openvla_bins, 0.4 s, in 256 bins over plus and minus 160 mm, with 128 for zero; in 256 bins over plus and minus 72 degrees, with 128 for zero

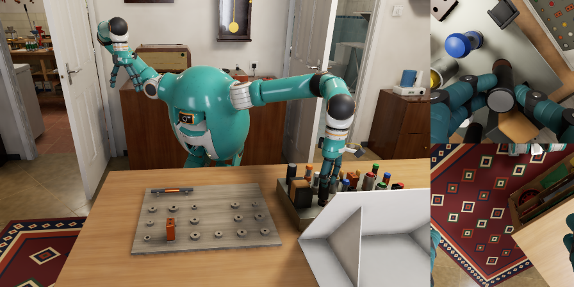R -380 -243 1244, 0 91 41, 89 19 -41, 126, tips 0 -75 146, 12 74 147, -12 74 147. L 340 113 892, 0 91 42, -62 33 -71, 20, tips 0 20 145, 12 -13 146, -12 -21 147. Base. Camera 610, 0 -91 -41

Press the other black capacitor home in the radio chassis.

128 128 128 128 128 128 255 128 128 128 128 128 128 128 128 128 128 131 128 130 129 125 10 128 129 128 128 127 128 128 128 128 128 128 128
